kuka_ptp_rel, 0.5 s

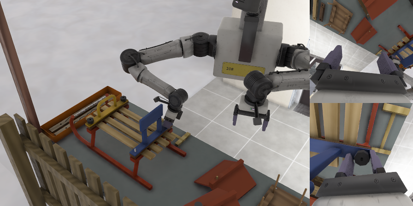R joints 76 64 -100 133 -115 93 -17, 352 -317 203, 0 -28 -96, -100 2 0, 44. L joints 110 16 -95 70 108 -97 54, 599 63 505, 0 0 -100, 0 -100 0, 94. Torso joints 403. Base. Camera 1547 21 1298, -75 -26 -62, -31 95 -2

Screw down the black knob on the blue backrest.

R: PTP_REL {A1 2.41, A2 2.41, A3 -4.47, A4 3.98, A5 -7.62, A6 -4.60, A7 -24.50}
L: PTP_REL {A1 0.05, A2 -0.01, A3 0.01, A4 -0.06, A5 0.02, A6 -0.06, A7 -0.04}
